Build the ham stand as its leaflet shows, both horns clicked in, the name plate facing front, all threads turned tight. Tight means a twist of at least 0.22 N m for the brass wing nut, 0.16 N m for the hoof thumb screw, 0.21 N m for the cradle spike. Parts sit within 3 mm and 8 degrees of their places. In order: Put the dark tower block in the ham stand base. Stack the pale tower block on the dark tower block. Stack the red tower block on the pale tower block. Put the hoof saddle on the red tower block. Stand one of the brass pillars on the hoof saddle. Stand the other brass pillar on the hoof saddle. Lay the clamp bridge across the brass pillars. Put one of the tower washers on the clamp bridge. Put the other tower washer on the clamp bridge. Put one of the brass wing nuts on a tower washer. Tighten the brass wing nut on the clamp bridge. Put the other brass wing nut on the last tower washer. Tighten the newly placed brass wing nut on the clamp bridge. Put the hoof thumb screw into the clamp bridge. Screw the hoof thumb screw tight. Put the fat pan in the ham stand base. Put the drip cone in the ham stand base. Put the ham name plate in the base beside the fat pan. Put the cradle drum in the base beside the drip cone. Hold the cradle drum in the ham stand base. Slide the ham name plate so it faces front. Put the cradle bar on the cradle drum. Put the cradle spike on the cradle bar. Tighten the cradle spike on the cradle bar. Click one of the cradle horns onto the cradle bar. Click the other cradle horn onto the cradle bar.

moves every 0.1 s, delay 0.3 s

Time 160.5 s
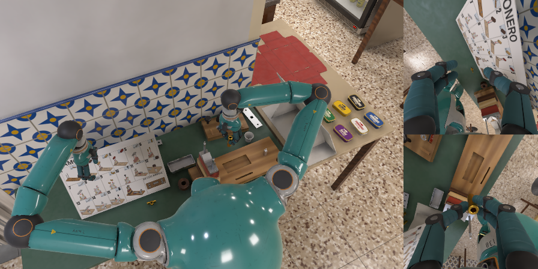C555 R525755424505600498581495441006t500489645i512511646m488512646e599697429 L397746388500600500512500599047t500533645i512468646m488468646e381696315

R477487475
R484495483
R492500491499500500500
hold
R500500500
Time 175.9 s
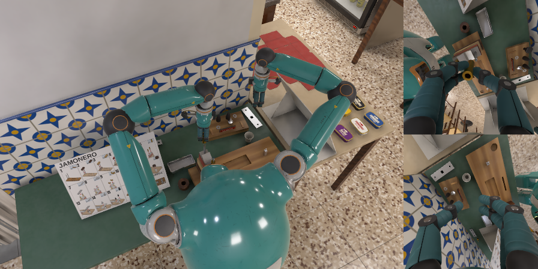C555 R557746468500600500503500400028t500477645i512522646m488522646e622698432 L501744421498600494509506599005t500511644i512489646m488488646e436680388

L501506510498501502500
L501509510498501502500
L501510506499501502500
L501509503
L500508500
L500508500
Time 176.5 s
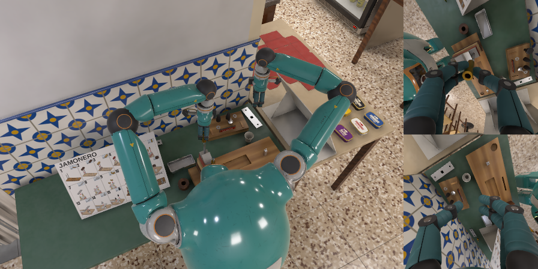C555 R557746468500600500503500400028t500477645i512522646m488522646e622698432 L501746424496600492510508599005t500511644i512489646m488488646e439681390

L500509500
L500509500
L500509500
L500506500
hold
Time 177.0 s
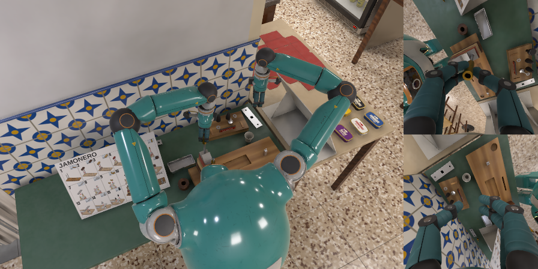C555 R557746468500600500503500400028t500477645i512522646m488522646e622698432 L501751425495600492510509599005t500511644i512489646m488488646e440683392

hold
hold
L500511500
L500523500
L500533500e501512507
L500536500e502513508
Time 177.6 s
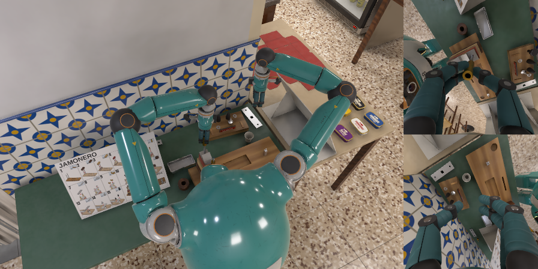C555 R557746468500600500503500400028t500477645i512522646m488522646e622698432 L501754425495600492510508599005t500511644i512489646m488488646e439685393

L499531500t500487494m500512495e501512507
L499522500t500490495i500507497m500509496
L499509500t500496499i500502499m500503499
Lt500501500i500499500m500499500
Lt500502500i500498500m500498500
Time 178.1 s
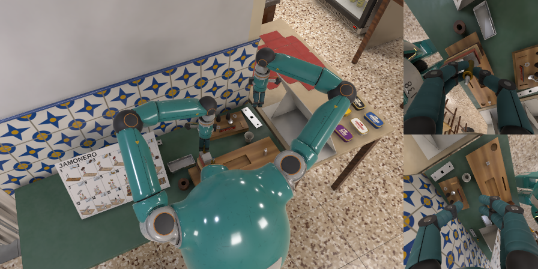C555 R557747468500600500503500400028t500477645i512522646m488522646e622698432 L501770425495600492510509599005t500511644i512489646m488488646e440692397

Lt500503500i500497500m500497500
Lt500504500i500496500m500496500
L500500500t500509500i500492500m500492500
Lt500508501i500493501m500491501
Lm500495501
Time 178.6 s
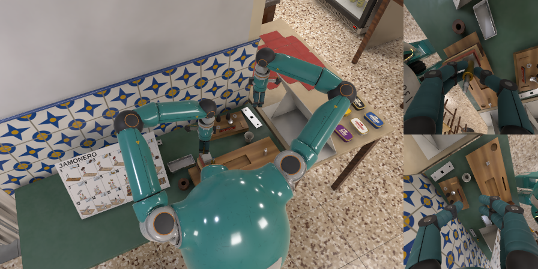C555 R557747468500600500503500400028t500477645i512522646m488522646e622698432 L501771425495600492510509599010t500514645i512487646m488485646e440692397

hold
Lm500501500
L500498500i500499500m500501500
hold
L500498500
hold
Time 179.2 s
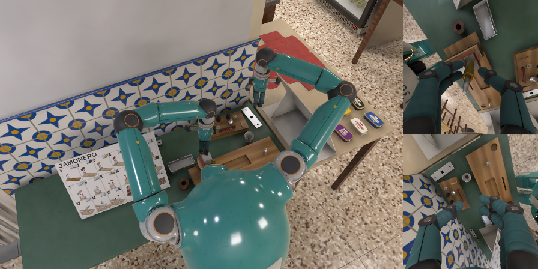C555 R557746468500600500503500400028t500477645i512522646m488522646e622698432 L501771425495600492510509599027t500522645i512479647m488477647e440692397

hold
hold
L500489500
L499476500
L496463501500499500500
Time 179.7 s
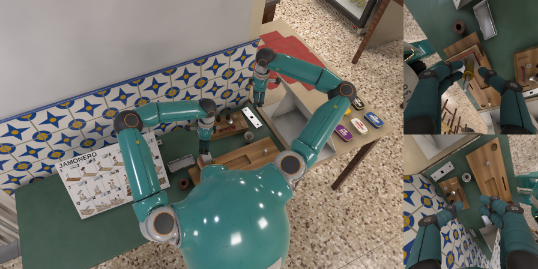C555 R557746468500600500503500400028t500477645i512522646m488522646e622698432 L501771425495600492510509599027t500522645i512478647m488478647e440692397

L489460503500497500500t500504500i500496500m500496500
L471471509501492499500t500509500i500492500m500492500
L455488514502488499500t500508500
L449498516502486499500
L452501514502486499500
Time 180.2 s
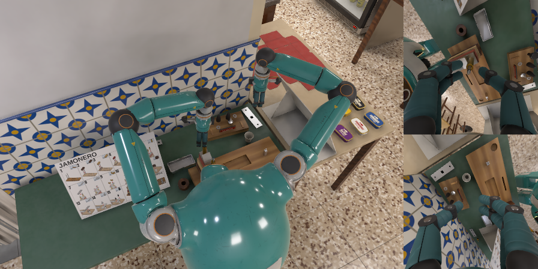C555 R557746468500600500503500400028t500477645i512522646m488522646e622698432 L498755426495600493507508599030t500524646i512477647m488477647e438686393

L453502514503486499500
L454502514503486500500e476502483
L454503514503486500500e480502484
L456502514503488500500
L465501510502492500500
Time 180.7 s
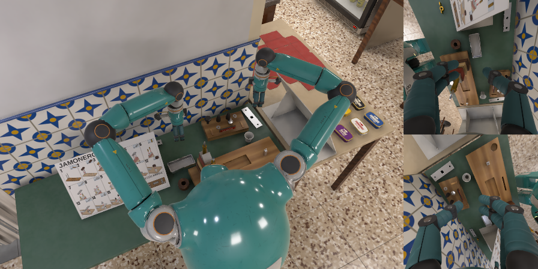C555 R557746468500600500503500400028t500477645i512522646m488522646e622698432 L472754434500600496482503598043t500531646i512470647m488470647e421687384

L475502507501495500500
L487501504
L496500502500499501500
L500500500
hold
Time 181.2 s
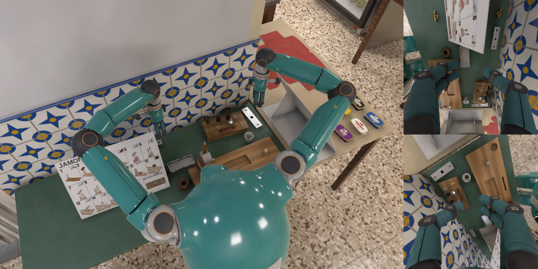C555 R557747468500600500503500400028t500477645i512522646m488522646e622698432 L454755439501600500466500594043t500531646i512470647m488470647e412689377

hold
B500496500
B500490500
B500483500
B501476500
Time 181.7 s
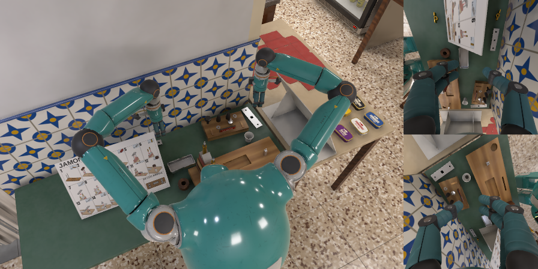C555 R557746468500600500503500400028t500477645i512522646m488522646e622698432 L453755440500600500465500594043t500531646i512470647m488470647e412689377

B501471500
B501468500
B501466500
B501466500
B501469500
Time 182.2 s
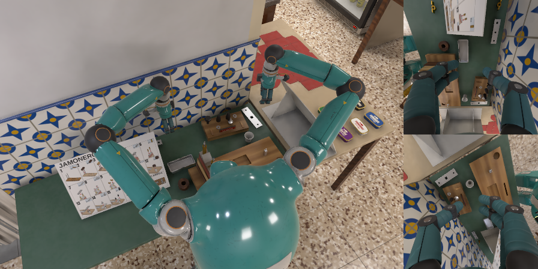C555 R567746473500600500503500400028t500477645i512522646m488522646e631698436 L464755444500600500465500594043t500531646i512470647m488470647e421689381

B501472500
B501477500
B501484500
B500491500
hold
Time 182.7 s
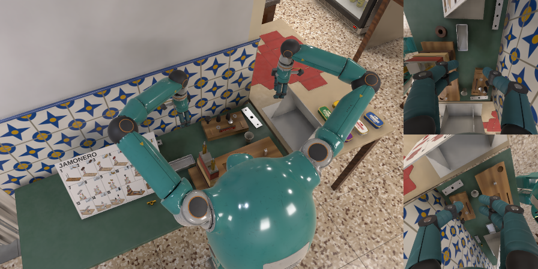C555 R583746481500600500503500400028t500477645i512522646m488522646e647698444 L479755452500600500465500594043t500531646i512470647m488470647e437689389

hold
hold
hold
hold
hold
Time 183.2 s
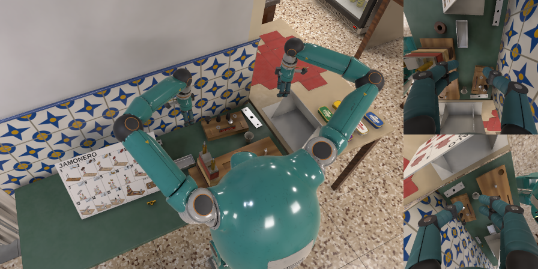C555 R586746482500600500503500400028t500477645i512522646m488522646e651698446 L482755453500600500465500594043t500531646i512470647m488470647e441689391

hold
hold
Le504492498
Le511482497
Le515477496
L501500500e516477495
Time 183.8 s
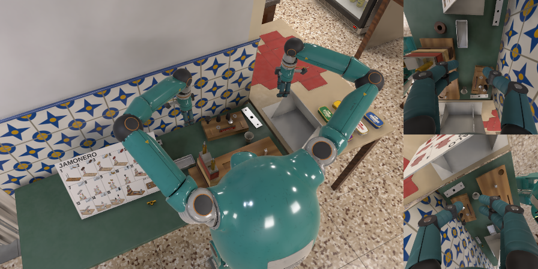C555 R586746482500600500503500400028t500477645i512522646m488522646e651698446 L482755453500600500465500594043t500531646i512470647m488470647e441689391

Le517479497
Le519479497
L500500500e520480497
Le521480496
L501500499500501500500e521483498
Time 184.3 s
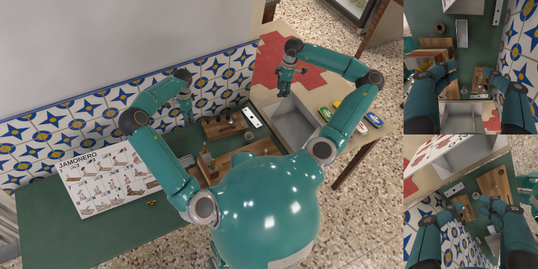C555 R586746482500600500503500400028t500477645i512522646m488522646e651698446 L482755453500600500465500594043t500531646i512470647m488470647e449678389

L500501500e515489499
Le506496500
hold
hold
hold
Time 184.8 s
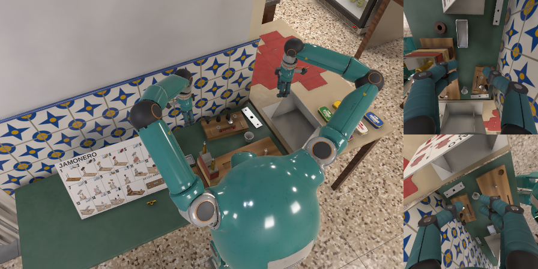C555 R586747482500600500503500400028t500477645i512522646m488522646e651698446 L482755453500600500465500594043t500531646i512470647m488470647e459669388

L492509502e489510503
L482520505e482518506
L471532508
L464540511e479528510
L460545512500499500500e475535510
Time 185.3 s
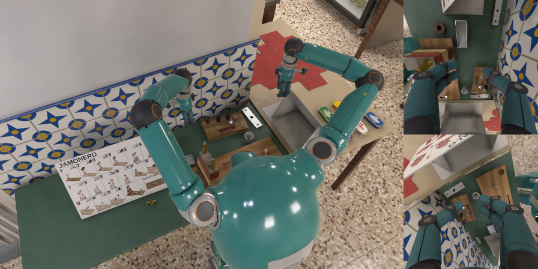C555 R586746482500600500503500400028t500477645i512522646m488522646e651698445 L481756453500600500466500594043t500531646i512470647m488470647e457671388

L458547512
L456548512
L457547512
L458547512
L459547511
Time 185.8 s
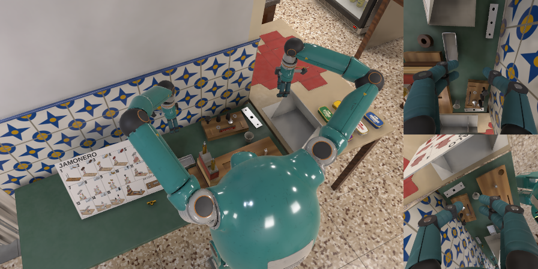C555 R586746482500600500503500400028t500477645i512522646m488522646e651698446 L462778459500600499465501594044t500531646i512470647m488470647e446687394

L463547510
L469545509
L479536506
L489527503
L496514502
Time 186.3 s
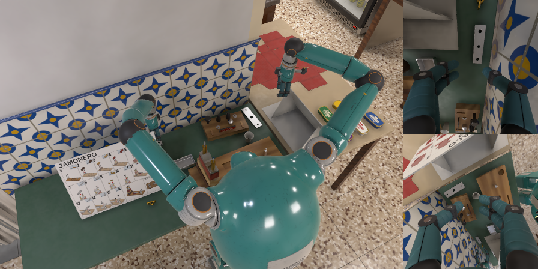C555 R586746482500600500503500400028t500477645i512522646m488522646e651698445 L440803465501600499465501594044t500531646i512470647m488470647e440709400

hold
hold
hold
L500500500500499500500
hold
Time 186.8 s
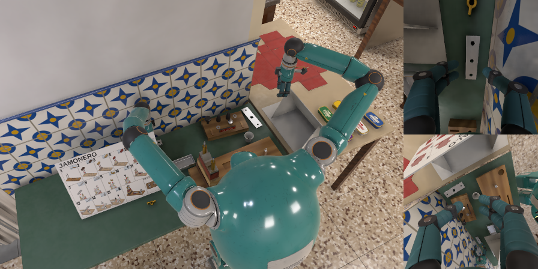C555 R586746482500600500503500400028t500477645i512522646m488522646e651698445 L434815467500600500465500594044t500531646i512470647m488470647e440720402

hold
L499508500
L499516500
L499523500500499500500
L499525501
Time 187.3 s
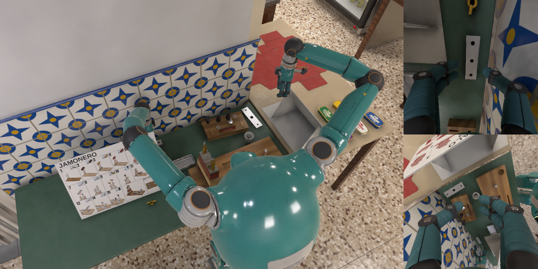C555 R586746482500600500503500400028t500477645i512522646m488522646e651698446 L434815467500600500464500593044t500531646i512470647m488470647e440720402

L499523500
L499517500
L500508500
L500503500
Lt500492500i500508500m500508500
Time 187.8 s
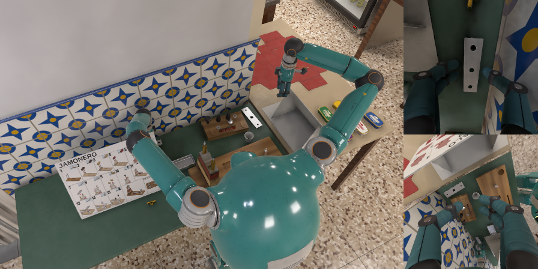C555 R586746482500600500503500400028t500477645i512522646m488522646e651698446 L433827467500600500463500593044t500531646i512470647m488470647e441729404

Lt500488500i500512500m500512500
Lt500488500
Lt500495499i500503500m500503500
Lt500487495i500508497m500508497
Lt500478490i500515494m500515494
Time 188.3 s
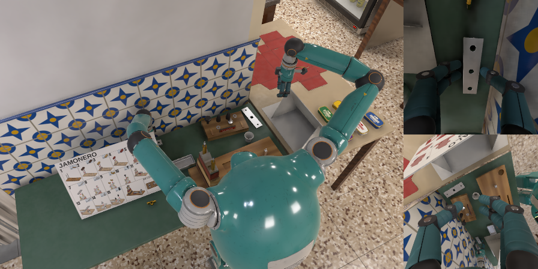C555 R586747482500600500503500400028t500477645i512522646m488522646e651698446 L433828468500600500463500593030t500524646i512477647m488477647e442730404

Lt500476489i500518493m500518493
Lt500476489i500519493m500519493
hold
Lt500477490m500518494
hold
L501495499
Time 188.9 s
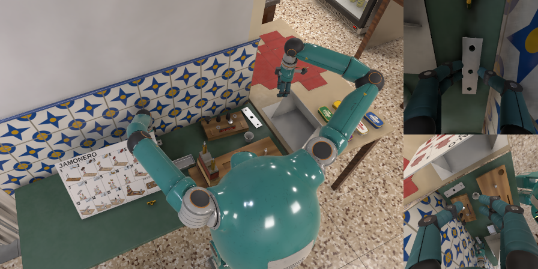C555 R586746482500600500503500400028t500477645i512522646m488522646e651698446 L433828467500600500463500593024t500521644i512479646m488479646e441730404

L503484498
L511469495500504501500e496465495
L525459487500510500500e496453492
L536457481500516500500
L540456478500520500500
L542457477499523499500
L543456477499524499500
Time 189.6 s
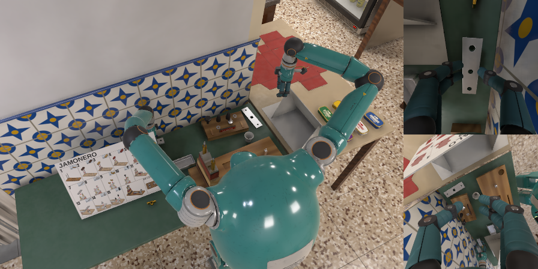C555 R586746482500600500503500400028t500477645i512522646m488522646e651698446 L439817464500600500470500595024t500521644i512480646m488479646e440718402

L543455477499526500500
L541455476498527500500
L539455473498528499500e504469482
L535455469499529499500e502470478
L531455465499529500500e499473474
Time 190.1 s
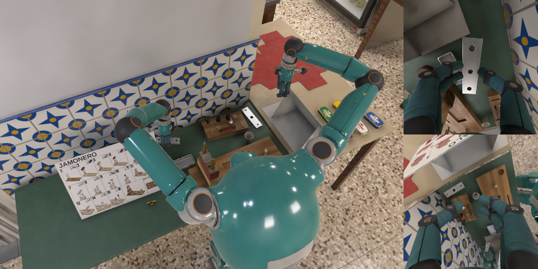C555 R586746482500600500503500400028t500477645i512522646m488522646e651698446 L461794452500600500511500599024t500521644i512480646m488479646e440694393

L526455461499528500500e496475469
L523455459499527500500
L521457457499526500500
L520456457499524500500
L519456457499522500500
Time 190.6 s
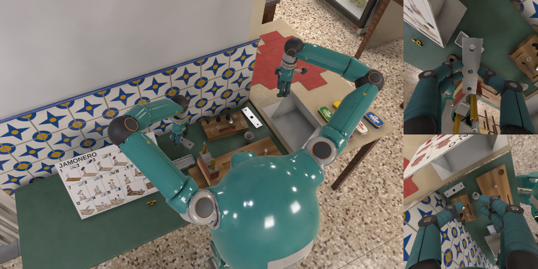C555 R586746482500600500503500400028t500477645i512522646m488522646e651698446 L478770435499600499560501580024t500521644i512480646m488479646e441679380

L519465457498518499500e499488470
L519480457498514499500e500490475
L515498466499509500500
L508513482
L503517495499501499500
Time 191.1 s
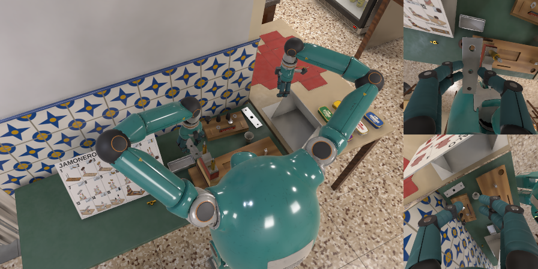C555 R586746482500600500503500400028t500477645i512522646m488522646e651698446 L490748409498600499589502546024t500521644i512480646m488479646e438670359

L501509500
hold
hold
hold
hold
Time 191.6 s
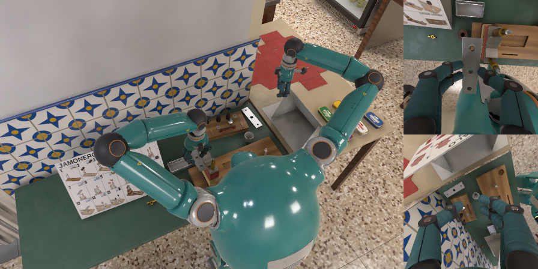C555 R586747482500600500503500400028t500477645i512522646m488522646e651698446 L493753402498600498591502541024t500521644i512480646m488479646e438670360

hold
hold
L507500508
L515500516
L522501524499500500500m500519493
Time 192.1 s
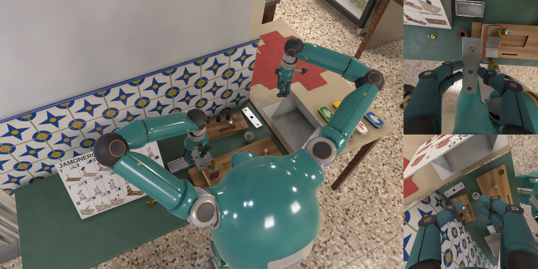C555 R586746482500600500503500400028t500477645i512522646m488522646e651698445 L493753402499600498591502541024t500521644i512480646m488479646e438670360

L526502527e526493533
L521504522
L514506515500499500500
L507507507
L502507502
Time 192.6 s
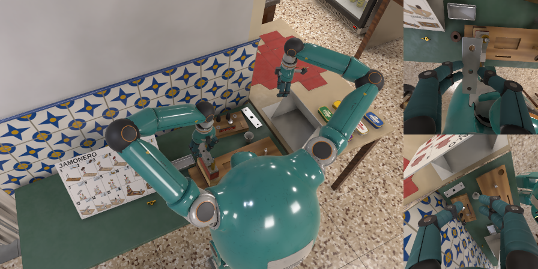C555 R586746482500600500503500400028t500477645i512522646m488522646e651698446 L502754411498600497591503541024t500521644i512480646m488479646e446668372

L499507500
L499508499
L500509499
L500510500
hold
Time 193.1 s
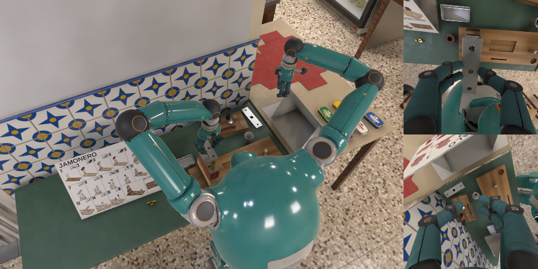C555 R586746482500600500503500400028t500477645i512522646m488522646e651698445 L505758415498600497591503542024t500521644i512480646m488479646e450669378

L500503500
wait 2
L499502501
L499501501
L499501500
hold
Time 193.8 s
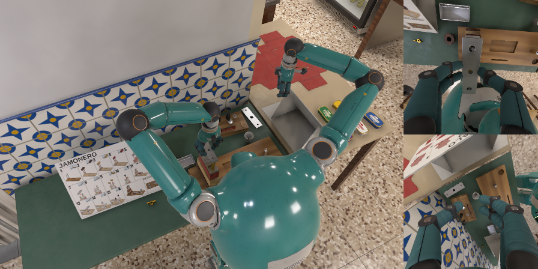C555 R586747482500600500503500400028t500477645i512522646m488522646e651698445 L505760415498600497591503542024t500520644i512480646m488479646e450669379

L500501499
hold
L501501499
L501501500
L501501501
hold
L500500501
L499501500
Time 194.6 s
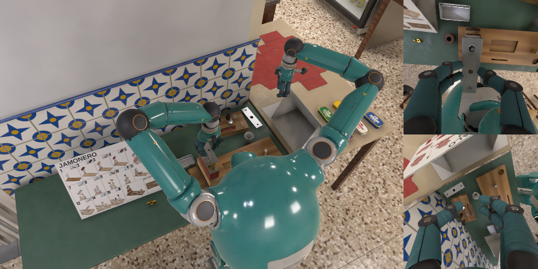C555 R586746482500600500503500400028t500477645i512522646m488522646e651698445 L506761415498600497591503542024t500520644i512479646m488479646e450669380

hold
hold
hold
L500503500t500478491m500520492
L500506500
L500507500e503500503
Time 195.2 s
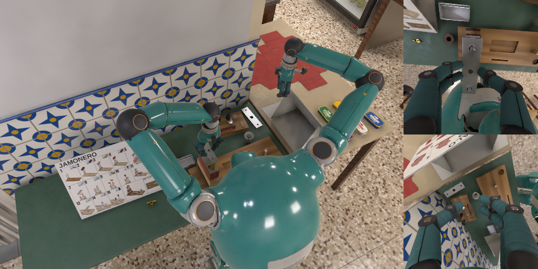C555 R586746482500600500503500400028t500477645i512522646m488522646e651698445 L506761415498600497591503542024t500520644i512479646m488479646e450670380

L500507500t500483494i500514496m500515495e502499502
L500504500t500494498i500505499m500505499
Lt500501500i500499500m500499500
Lt500502500i500498500m500498500
Lt500503500i500497500m500497500
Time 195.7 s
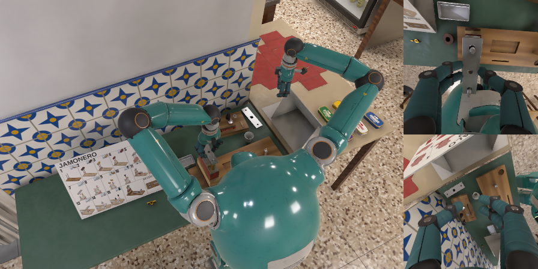C555 R586746482500600500503500400028t500477645i512522646m488522646e651698446 L506764415499600497591502542024t500521645i512479646m488479646e451670381

Lt500504500i500496500m500496500
hold
Lt500503500i500497500m500497500
Lt500502500i500498500m500498500
Lt500502500i500498500m500498500
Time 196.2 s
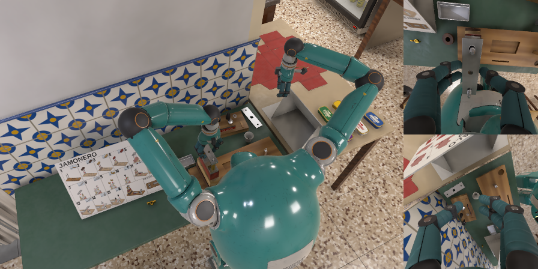C555 R586746482500600500503500400028t500477645i512522646m488522646e651698446 L506764415499600497591503542033t500525645i512475646m488475646e451670381

hold
L500499500
L500498500
L500498500
hold
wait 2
